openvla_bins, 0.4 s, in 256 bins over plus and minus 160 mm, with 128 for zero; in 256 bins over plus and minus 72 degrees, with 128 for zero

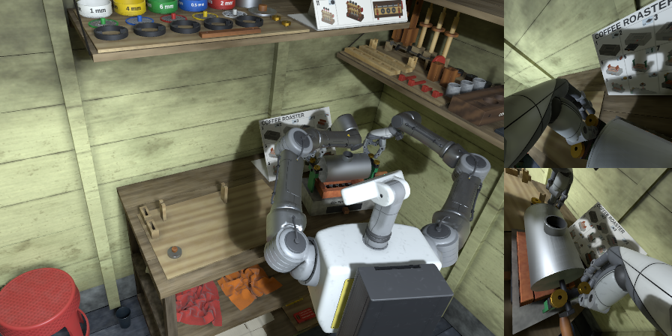R 539 -63 1839, -7 81 58, -83 -37 41, 20, tips 15 30 134, 26 69 136, 7 66 136, -11 44 71. L 263 -39 1771, -7 82 57, 93 26 -26, 21, tips 15 -30 135, 26 -68 136, 7 -67 136, -11 -43 71. Base. Camera 1202, 7 -81 -58

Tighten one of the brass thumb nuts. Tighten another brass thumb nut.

129 128 128 126 150 142 8 129 136 126 127 123 127 128 127 127 128 128 125 128 127 129 127 149 144 9 129 121 126 127 132 127 128 132 127 128 128 125 128 128 128
